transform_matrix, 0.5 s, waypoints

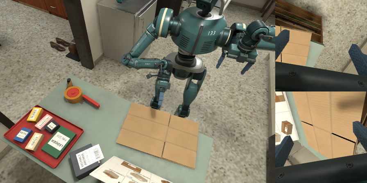R 453 -109 134, 68 10 -72, -71 -12 -69, 110. L 301 185 355, 0 0 -100, 0 100 0, 110. Base. Camera 1011 -109 893, -60 -14 -79, -30 95 6
right matrix: 0.160 -0.712 0.684 0.453 -0.987 -0.121 0.105 -0.109 0.008 -0.691 -0.722 0.134; gripper: 0.110
left matrix: -1.000 -0.002 0.000 0.301 -0.002 1.000 -0.002 0.185 0.000 -0.002 -1.000 0.355; gripper: 0.110
base: 0.000 0.000 0.000

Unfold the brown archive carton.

right matrix: 0.005 -0.841 0.541 0.423 -1.000 -0.003 0.005 -0.140 -0.003 -0.541 -0.841 0.098
left matrix: -1.000 -0.002 0.001 0.301 -0.002 1.000 -0.001 0.185 -0.001 -0.001 -1.000 0.355
